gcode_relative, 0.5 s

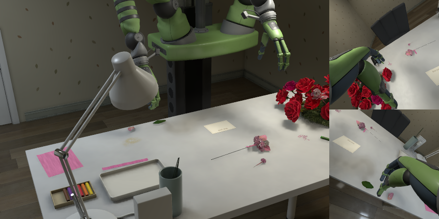R 501 -510 93, -9 0 -100, 100 0 -9, 29, tips 15 20 147, 23 63 144, 6 64 143. L 668 -74 239, 0 0 -100, -100 0 0, 118, tips 15 27 141, 23 -110 144, 6 -110 144. Camera 1891 -1035 776, -83 35 -43, 40 91 -4

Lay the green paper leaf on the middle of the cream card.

T1 G91 G1 X2.3 Y3.3 Z-17.5 A0.3 B0.9 C0.0 S28.3
